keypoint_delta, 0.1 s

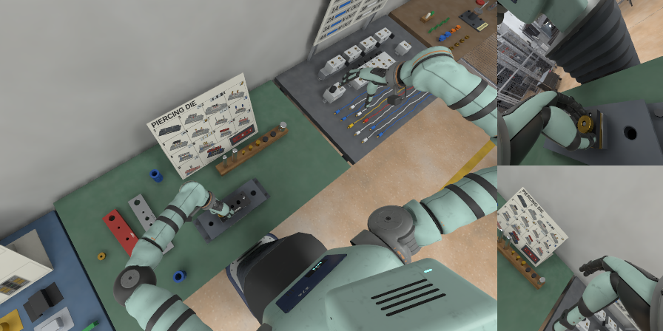R 362 540 446, 0 100 0, -61 0 79, 81, tips 13 -10 103, 20 89 104, 5 90 105. L -32 912 148, -1 100 0, -98 -1 22, 32, tips 13 -17 104, 20 -62 105, 5 -62 105. Base. Camera 1844, 8 93 36, 100 -8 0

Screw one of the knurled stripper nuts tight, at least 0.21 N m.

R500500500500500499500500499t500500500i500500500m500500500 L499499499510501481493501521t500495500i500504500m500505500 B500500500
